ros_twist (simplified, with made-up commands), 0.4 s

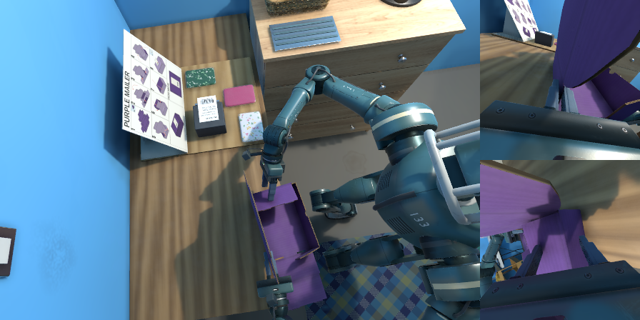R 461 -130 870, 19 63 -75, 9 -78 -62, 72. L 497 83 835, 1 -99 -13, -100 -2 2, 7. Base. Camera 546 102 1822, -1 -35 -94, -99 15 -5

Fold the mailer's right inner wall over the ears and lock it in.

right_twist: {linear: {x: 0.010, y: 0.027, z: -0.037}, angular: {x: -0.55, y: -0.39, z: 0.00}}
right_gripper: {position: 0.066}
left_twist: {linear: {x: 0.000, y: 0.000, z: 0.000}, angular: {x: 0.00, y: 0.00, z: 0.00}}
left_gripper: {position: 0.006}
cmd_vel: {linear: {x: 0.000, y: 0.000}, angular: {z: 0.000}}
